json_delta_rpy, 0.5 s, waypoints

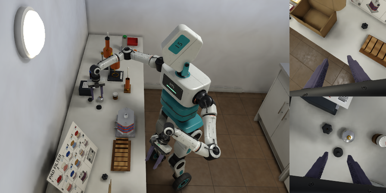R 478 -475 101, 3 10 -99, -95 31 0, 60. L 509 301 205, 41 5 -91, 13 -99 0, 60. Base. Camera 1116 945 1553, -46 -58 -68, -82 56 7

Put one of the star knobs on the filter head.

{"right": {"position": {"x": 23.7, "y": -82.3, "z": -22.1}, "rotation": {"roll": -5.2, "pitch": 1.4, "yaw": 5.7}}, "left": {"position": {"x": 0.1, "y": 0.1, "z": -0.1}}}
